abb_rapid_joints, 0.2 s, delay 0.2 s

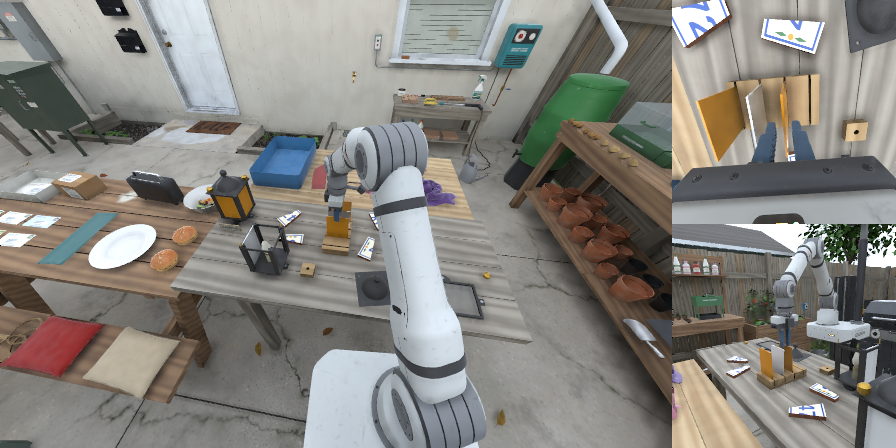R joints -19 41 87 -1 52 -66, 631 194 153, 0 -1 -100, -100 8 0, 20. Torso joints 577. Base. Camera 4 156 760, 69 5 -72, 7 -100 0
MoveAbsJ [-18.9,40.8,87.4,-0.5,52.0,-66.3], vmax, fine, tool0;
g_MoveTo 19.8;
Set_torso [577.2];
Set_base [0.0,0.0,0.0];

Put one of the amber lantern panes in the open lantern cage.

MoveAbsJ [-18.9,41.0,87.4,-0.5,51.9,-66.3], vmax, fine, tool0;
g_MoveTo 0.0;
Set_base [0.1,0.0,0.0];
